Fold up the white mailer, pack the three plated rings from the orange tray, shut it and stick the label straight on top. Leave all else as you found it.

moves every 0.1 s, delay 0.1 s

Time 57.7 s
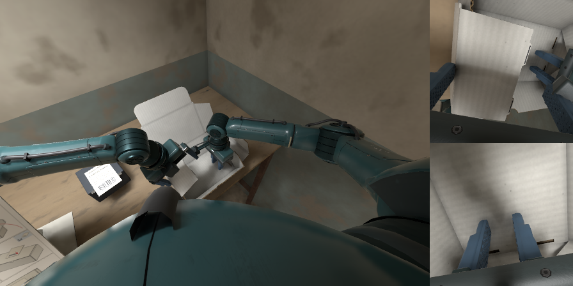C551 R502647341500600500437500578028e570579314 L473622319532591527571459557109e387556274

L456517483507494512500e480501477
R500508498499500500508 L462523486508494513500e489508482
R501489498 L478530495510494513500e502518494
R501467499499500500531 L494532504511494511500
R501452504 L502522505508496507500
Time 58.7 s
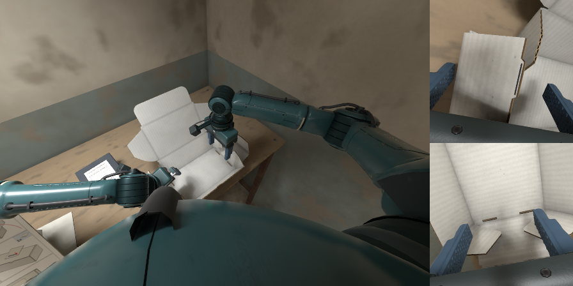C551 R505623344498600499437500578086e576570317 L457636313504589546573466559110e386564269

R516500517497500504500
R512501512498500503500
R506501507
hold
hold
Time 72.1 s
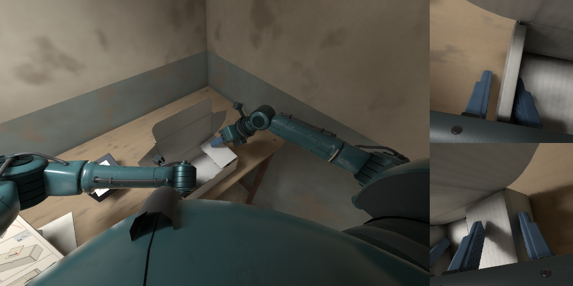C551 R502630354445581522574535558039e591586298 L460645317465588532578509562024e411570285

R498517498509499487490
R499516499509499488490
R499515499507499489490
R499514499506499490490
R499515499504499492490
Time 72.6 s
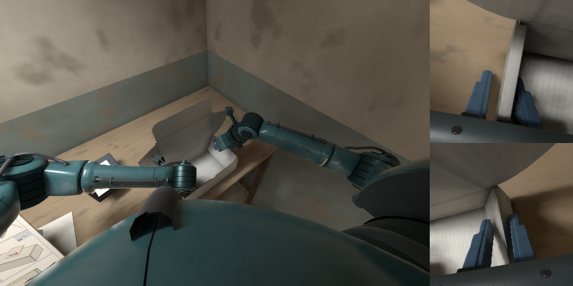C551 R503634356464586537579507561019e588587299 L460645317464588532578509562024e411571285

R500516499501499495500
R500517499
R499518499
R499519499
R499520498
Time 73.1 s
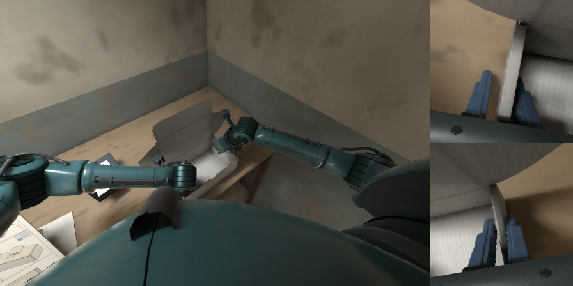C551 R504637356468586540579500562014e587588299 L460645317464588532578509562024e411571286

R499521498498500499490
R500522498
R499524497498500499497
R500527497
R500530498
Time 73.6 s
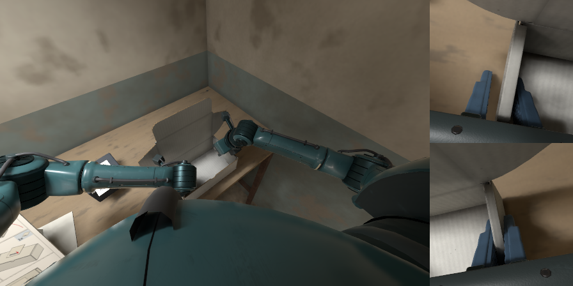C551 R504640357468585541578499562009e586589298 L460645317464588532578509562024e411571286

R500527499
R501524499
R502523499
R502524500
R502524500
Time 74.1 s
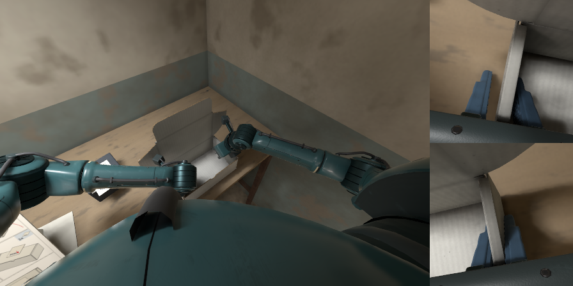C551 R504643357468586541578499562009e586590298 L460645317464588532578509562024e411571286

hold
R502523500
hold
R502521500499500500500
R502521500499500500515
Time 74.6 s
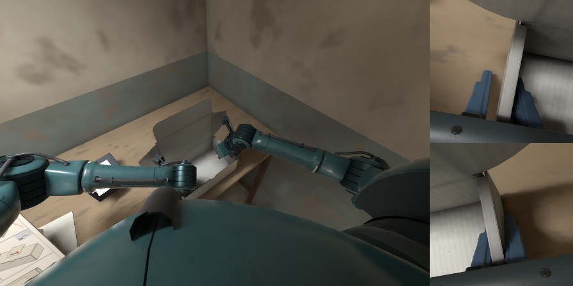C551 R504644357469586540578500562009e585590298 L460645317464588532578509562024e411571286

hold
R502522501
R503521502502500498500
R504521503505500496500
R504521503506500495500e498505497
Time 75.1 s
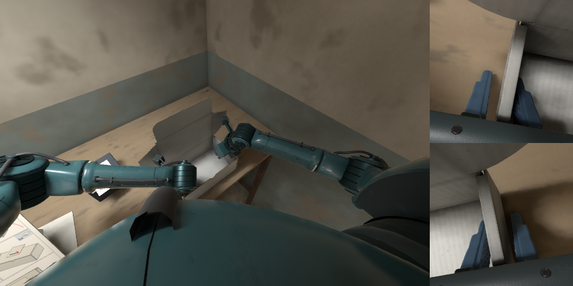C551 R505644357472588539578498562024e584590299 L460645317464588532578509562024e411571286

R503520503506500496500
R503520503505500497500
R501519502504500500504 L494514500502500504504
R500515500502500502500 L496510501503500503500
R498509499500500503500 L497506502504500502500
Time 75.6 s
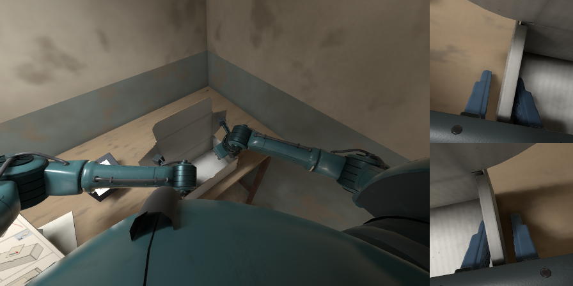C551 R505644358477587543578490562028e584590299 L460645317464588532578509562028e411570286

R497504498500500504500 L499501503505500501500
R497496496500500505505 L501495503505500500504
R502477490498501504500 L507478497504500497500
R509457485495501502518 L513459488502499494515e493484503
R515446483492497498500 L516448483496499492500e491479504
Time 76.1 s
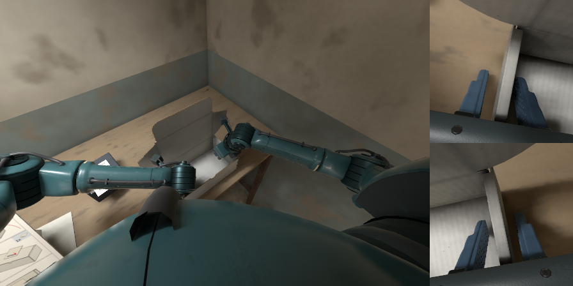C551 R506637353472588539578498562038e589586298 L462638315468588536578502563037e408567285

R518447486490493493523 L515447482492500491517e490479503
R520460496492483491500 L502450481492499493500e484480499
R521475506495473493518 L486452480495497496508e477477495
R523486512497468495500 L470456480497494498500e469467490
R522490515499467497517 L461461482499492499505e464461484
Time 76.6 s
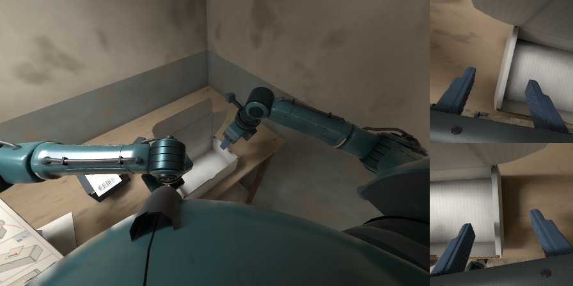C551 R515617350474595519557499582078e595574304 L463612306478594527576499565064e398555284

R522491516500467498500 L455465485499490499500e460464475
R521492515500467498516 L452467486499490499505e459472466
R522492515500467497500 L450469488499490499500e461479459
R521492514500467497510 L448471490499490500506e464481455
R519493512500471498500 L447473492499489500500e467484451
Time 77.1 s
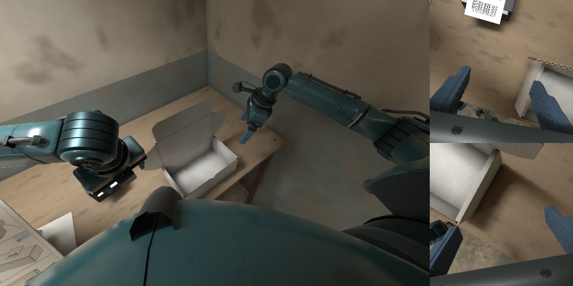C551 R527612358472596501502499600107e597567307 L439594299476594522564498576078e378540265

R514496509500478498500 L447474493499489499505e471486448
R508498506500488498500 L445476494499488499500e477488446
L445478496499488499506
R501500501500499500500 L445479498499487499500
L444480499499487499504
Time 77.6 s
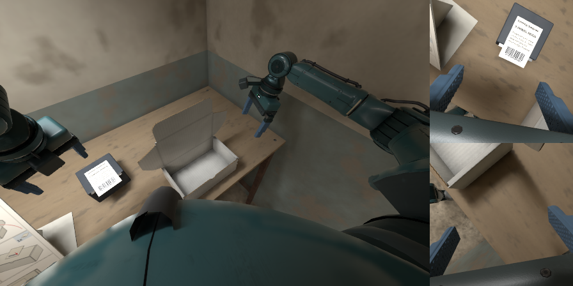C551 R532610361475597493475500597110e595565309 L411581296473595516547499588091e366535239

L444482501500487499500
L443484502500486499500
L443486502499485500500
L443487503499485500500
L443489505500485499500
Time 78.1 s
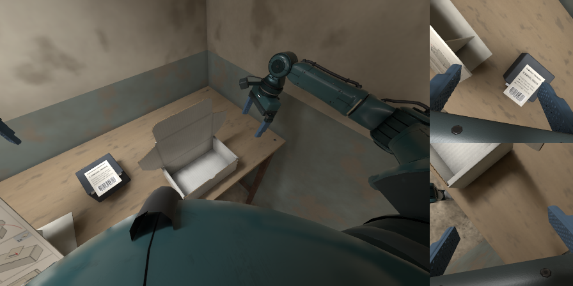C551 R532610361475596493475500597110e595565309 L381572297472596507524499597095e364535226

L444491505500486499500
L452493503500490500500
L463495502500495501500
L479498502500498501500
L492500501
